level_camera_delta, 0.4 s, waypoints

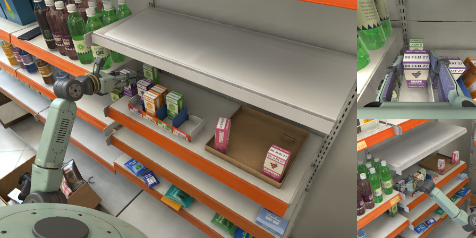R -219 534 858, 57 29 76, 80 0 -60, 51. Base. Camera 1417, -2 67 75, 100 4 0

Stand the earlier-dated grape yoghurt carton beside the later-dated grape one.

R490475475501500500498 B500500500
